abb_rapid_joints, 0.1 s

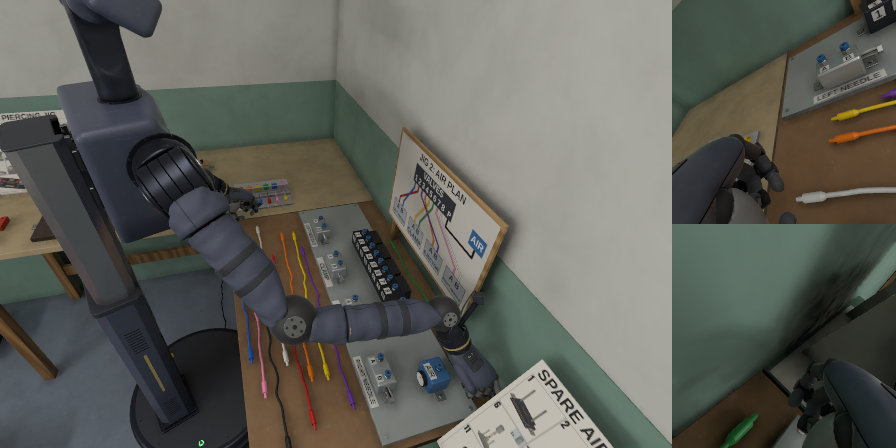R joints 19 42 7 58 5 -64 75, 497 -700 50, 21 0 -98, 1 -100 0, 26, tips 16 18 106, 16 75 108, 6 43 74, -10 40 66, -21 39 60. L joints -21 20 -37 136 -26 -78 46, 317 118 76, 7 -1 -100, -99 -8 -7, 11, tips 18 -29 107, 17 -65 108, 7 -44 74, -10 -40 66, -21 -39 60. Torso joints 785. Base. Camera -30 -820 843, 48 61 -63, 81 -59 4
T_ROB_R: MoveAbsJ [19.1,42.4,7.2,57.7,5.1,-63.8,75.3], vmax, fine, tool0;
T_ROB_R: g_MoveTo 26.1;
T_ROB_R: Set_thumb [16.2,18.2,106.3];
T_ROB_R: Set_index [16.2,75.3,107.8];
T_ROB_R: Set_middle [6.0,43.3,74.3];
T_ROB_R: Set_ring [-9.7,40.0,66.3];
T_ROB_R: Set_little [-21.4,38.9,59.9];
T_ROB_L: MoveAbsJ [-20.6,20.3,-36.7,136.4,-25.6,-78.2,45.6], vmax, fine, tool0;
T_ROB_L: g_MoveTo 10.5;
T_ROB_L: Set_thumb [17.5,-29.0,106.6];
T_ROB_L: Set_index [17.4,-65.3,108.0];
T_ROB_L: Set_middle [6.6,-43.8,74.0];
T_ROB_L: Set_ring [-10.0,-39.9,66.2];
T_ROB_L: Set_little [-21.2,-39.2,59.6];
Set_torso [785.2];
Set_base [0.0,0.0,0.0];

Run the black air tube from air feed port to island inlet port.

T_ROB_R: MoveAbsJ [24.9,40.3,4.4,47.9,2.3,-58.1,75.7], vmax, fine, tool0;
T_ROB_R: g_MoveTo 25.7;
T_ROB_R: Set_thumb [16.1,18.1,106.2];
T_ROB_R: Set_index [16.3,75.5,108.1];
T_ROB_R: Set_middle [6.0,43.3,74.7];
T_ROB_R: Set_ring [-9.7,40.4,66.2];
T_ROB_R: Set_little [-21.2,39.4,59.8];
T_ROB_L: Set_thumb [17.5,-29.2,106.0];
T_ROB_L: Set_index [17.4,-65.4,107.6];
T_ROB_L: Set_middle [6.6,-43.8,73.4];
T_ROB_L: Set_ring [-10.1,-40.0,66.3];
T_ROB_L: Set_little [-20.9,-39.2,59.6];
Set_base [0.1,0.0,0.0];
